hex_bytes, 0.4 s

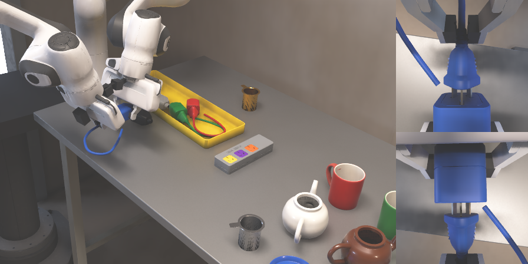R -234 737 1219, 21 94 27, 76 2 -65, 10. L -174 742 1293, -21 95 -25, -77 0 63, 42. Camera 861, 2 53 85, 100 -4 0

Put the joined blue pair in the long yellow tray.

8B57F58438128247F9FF38617FF8258008008009A7
